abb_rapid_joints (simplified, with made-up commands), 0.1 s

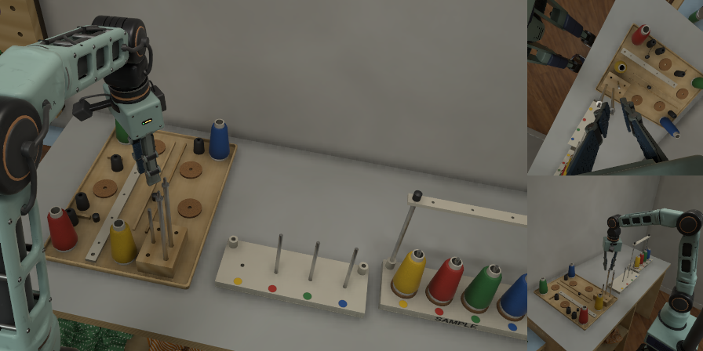R joints -7 8 -5 103 -3 66 46, 463 3 286, 4 -5 -100, 68 73 -1, 26. Torso joints 386. Base. Camera -209 -309 1028, 69 10 -72, 20 -98 6
MoveAbsJ [-7.2,8.2,-5.2,103.5,-2.6,66.4,46.0], v10, fine, tool0;
g_MoveTo 25.6;
Set_torso [386.5];
Set_base [0.0,0.0,0.0];

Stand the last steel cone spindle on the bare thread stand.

MoveAbsJ [-8.0,11.8,-4.7,107.4,-2.6,58.8,48.0], v300, fine, tool0;
Set_base [-0.2,0.0,0.0];
